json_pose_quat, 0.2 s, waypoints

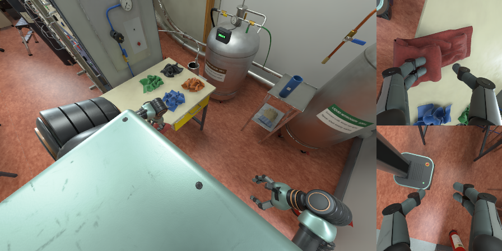R 321 -155 922, -5 42 -90, 96 25 7, 55, tips 0 -36 145, 12 35 147, -12 36 147. L 287 485 823, -10 32 -94, -27 90 34, 52, tips 0 35 146, 12 -34 146, -12 -34 147. Base. Head 40 60. Camera 102 44 1548, 38 32 -87, 64 -77 0
{"right": {"position": [0.321, -0.155, 0.922], "rotation": [0.150, -0.590, -0.777, -0.159], "gripper": 0.055, "thumb": [0.000, -0.036, 0.145], "index": [0.012, 0.035, 0.147], "middle": [-0.012, 0.036, 0.147]}, "left": {"position": [0.287, 0.485, 0.823], "rotation": [0.026, 0.146, -0.974, -0.169], "gripper": 0.052, "thumb": [0.000, 0.035, 0.146], "index": [0.012, -0.034, 0.146], "middle": [-0.012, -0.034, 0.147]}, "base": [0.000, 0.000, 0.000], "head": [0.699, 1.046]}

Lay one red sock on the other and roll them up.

{"right": {"position": [0.322, -0.155, 0.922], "rotation": [0.149, -0.590, -0.778, -0.160], "index": [0.012, 0.036, 0.147], "middle": [-0.012, 0.035, 0.147]}, "left": {"position": [0.289, 0.482, 0.823], "rotation": [0.027, 0.137, -0.972, -0.188], "gripper": 0.053, "thumb": [0.000, 0.036, 0.145], "middle": [-0.012, -0.035, 0.147]}, "head": [0.698, 1.046]}
